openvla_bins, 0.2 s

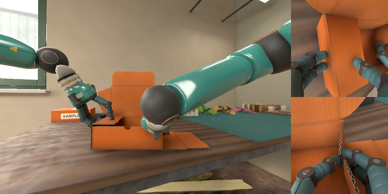R 37 130 382, 5 49 87, 100 3 -7, 0, tips 0 -5 145, 12 10 145, -12 10 146. L -157 85 361, 47 81 35, 88 -43 -21, 45, tips 0 33 146, 12 -29 147, -12 -29 147. Base. Head 0 0. Camera 163, 0 -100 0

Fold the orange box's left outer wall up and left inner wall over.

128 128 128 128 128 128 0 128 128 128 128 128 128 128 128 128 129 131 127 133 116 154 75 128 123 127 128 131 128 128 132 127 128 128 128 128 128
